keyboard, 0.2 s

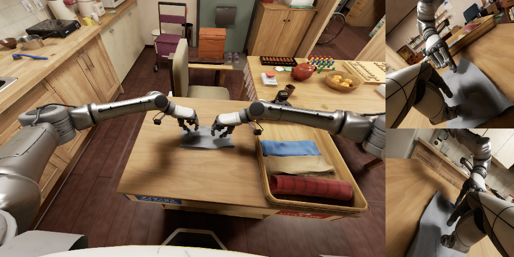R 120 606 453, -24 97 3, -96 -24 13, 10, tips 15 32 134, 16 70 135, 7 47 80, -11 44 72. L -5 608 491, 24 97 0, -97 24 -1, 10, tips 15 -32 134, 16 -70 136, 7 -47 80, -11 -43 72. Base. Camera 638, 0 78 63, 100 0 0

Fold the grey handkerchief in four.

R> d1 f7 x1 L> d1 f7
